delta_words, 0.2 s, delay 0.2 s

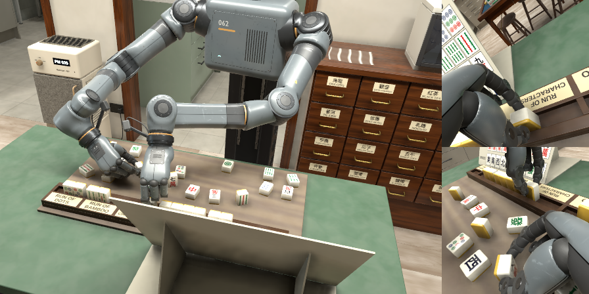R -213 638 878, 64 69 35, 34 15 -93, 15, tips 17 24 123, 25 66 125, 6 45 63, -14 42 56. L -140 616 719, 0 100 -2, -2 2 100, 9, tips 17 -30 123, 25 -65 124, 6 -45 63, -14 -43 57. Base. Camera 675, 3 53 85, 100 -5 0

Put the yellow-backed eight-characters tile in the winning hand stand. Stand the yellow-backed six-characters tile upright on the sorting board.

R right 1 up 9 away 1 ccw 1 open 7t500496500i501506500m500499505r500499505 L up 6 cw 2 open 16t500513500i501487500m500501506r500501505 B500500500
